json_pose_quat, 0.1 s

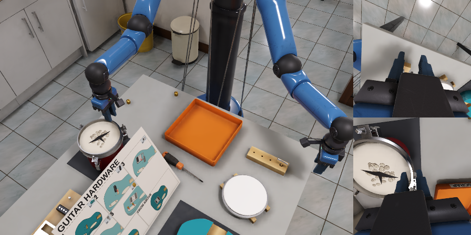R 697 -100 179, 0 0 -100, -100 -8 0, 20. L 458 662 117, 0 -1 -100, 98 20 0, 34. Base. Camera 1180 552 1100, -51 -36 -78, -53 84 -3
{"right": {"position": [0.697, -0.100, 0.179], "rotation": [0.001, -0.735, 0.678, 0.001], "gripper": 0.020}, "left": {"position": [0.458, 0.662, 0.117], "rotation": [0.003, 0.631, 0.775, -0.002], "gripper": 0.034}, "base": [0.000, 0.000, 0.000]}

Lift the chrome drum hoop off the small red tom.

{"right": {"position": [0.699, -0.099, 0.159]}}
